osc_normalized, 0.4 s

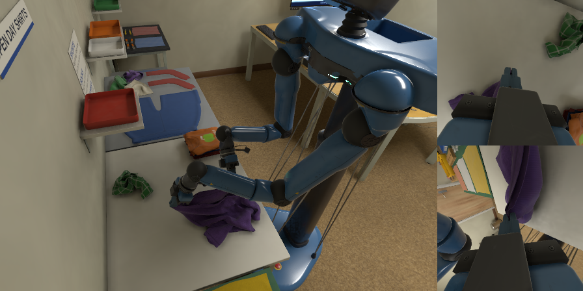R 336 -38 139, 3 75 -66, 2 -66 -75, 3. L 608 -15 138, 43 -14 -89, -3 -99 14, 3. Base. Camera 650 606 1023, -25 -69 -68, -95 32 3

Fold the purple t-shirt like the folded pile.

[-0.004, 0.226, 0.387, 0.040, -0.027, -0.012, 1.00, 0.023, 0.227, 0.401, -0.223, -0.019, -0.050, 1.00, 0.000, 0.000, 0.000]
